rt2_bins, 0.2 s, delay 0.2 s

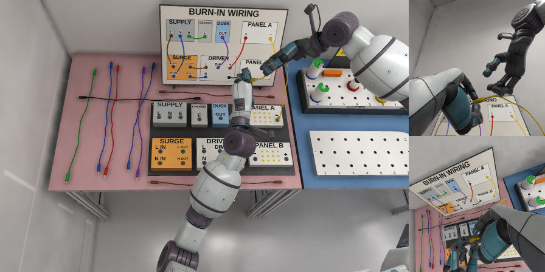R 752 -241 364, -17 84 -52, 54 -36 -76, 29, tips 21 33 153, 33 82 154, 9 83 154. L 767 -190 303, 77 -50 -41, -55 -18 -81, 0, tips 25 -44 132, 27 -70 135, 9 -56 78. Base. Camera 216 198 1201, 38 -18 -91, -28 -96 7

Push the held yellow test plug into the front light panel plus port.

0 128 128 128 128 128 128 193 128 128 128 128 128 128 128 128 128 128 128 128 128 128 128 255 128 128 128 128 128 128 128 128 128 128 128 128
